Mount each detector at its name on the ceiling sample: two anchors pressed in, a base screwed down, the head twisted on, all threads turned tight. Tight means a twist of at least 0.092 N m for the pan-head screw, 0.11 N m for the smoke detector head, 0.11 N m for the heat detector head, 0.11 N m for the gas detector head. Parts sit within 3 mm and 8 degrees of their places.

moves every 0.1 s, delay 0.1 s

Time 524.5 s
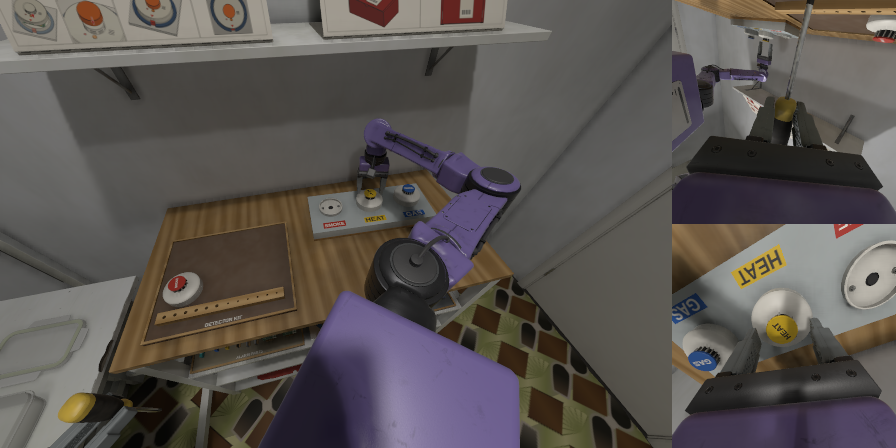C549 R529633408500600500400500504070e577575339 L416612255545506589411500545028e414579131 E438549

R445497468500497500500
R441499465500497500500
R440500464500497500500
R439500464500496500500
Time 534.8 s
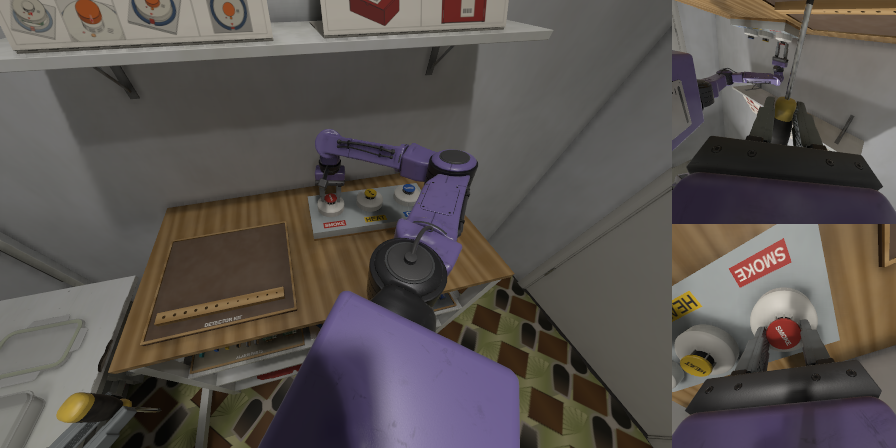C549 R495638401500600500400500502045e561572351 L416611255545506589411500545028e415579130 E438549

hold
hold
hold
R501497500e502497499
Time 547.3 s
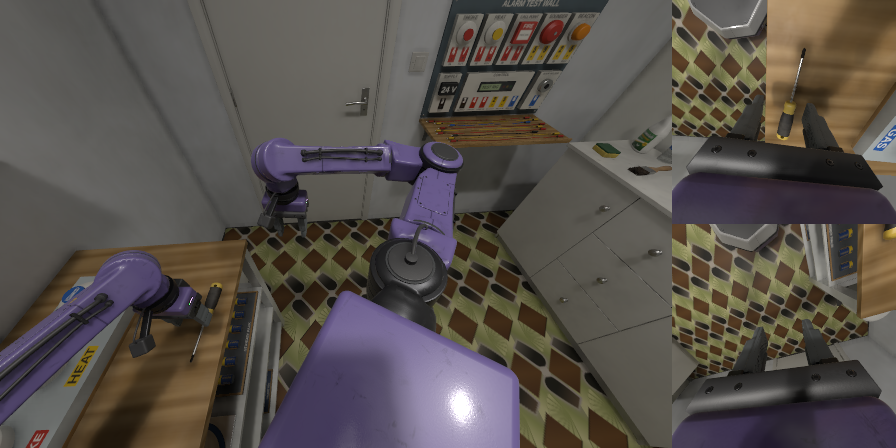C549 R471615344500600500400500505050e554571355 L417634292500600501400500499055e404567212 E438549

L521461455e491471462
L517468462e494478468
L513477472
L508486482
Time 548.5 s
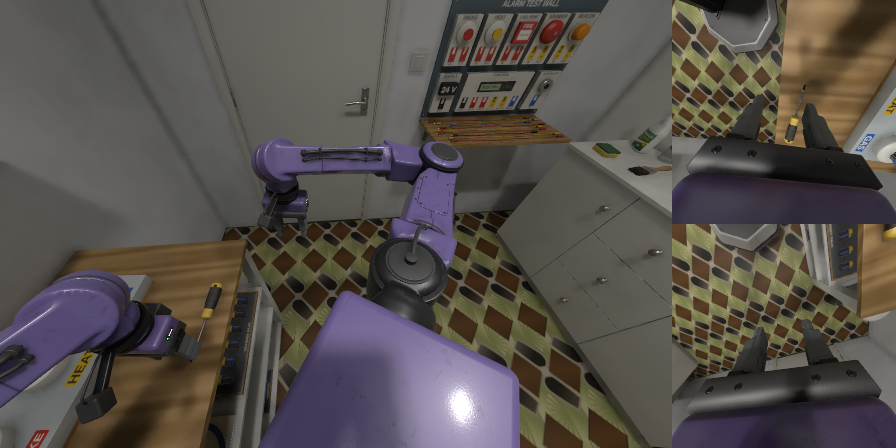C549 R471615344500600500400500505050e554571355 L425619274500600500400500499055e400554195 E438549

hold
hold
hold
hold
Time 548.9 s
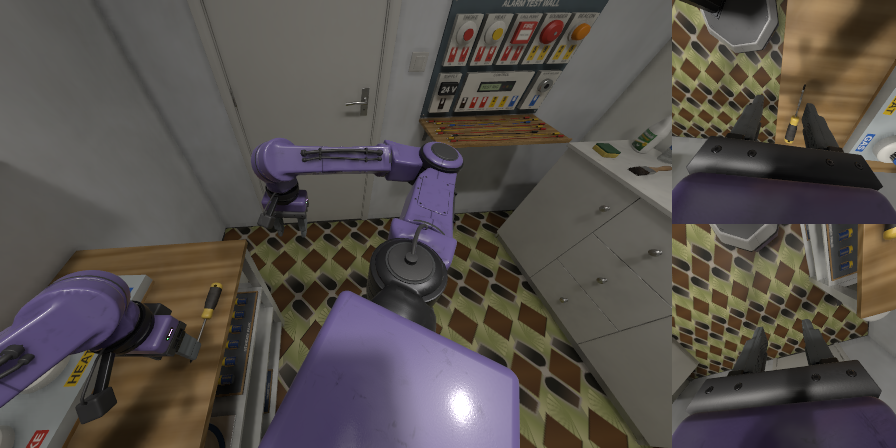C549 R471615344500600500400500505050e554571355 L425619274500600500400500499055e400554195 E438549

done
